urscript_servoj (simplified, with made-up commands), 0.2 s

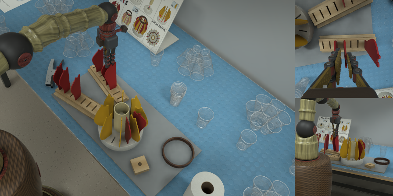R joints -26 9 76 24 0 71 -163, 634 294 1039, 0 -1 -100, -16 99 -1, 14. Torso joints 281. Base. Camera 293 -598 2096, 32 49 -81, 90 -44 9
servoj([-0.4541, 0.1538, 1.3214, 0.4218, -0.0059, 1.2408, -2.8491])
rq_move(228)
set_torso([0.281])
set_base([0.000, 0.000, 0.0000])

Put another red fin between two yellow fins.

servoj([-0.4538, 0.1550, 1.3195, 0.4218, -0.0065, 1.2424, -2.8493])
rq_move(255)
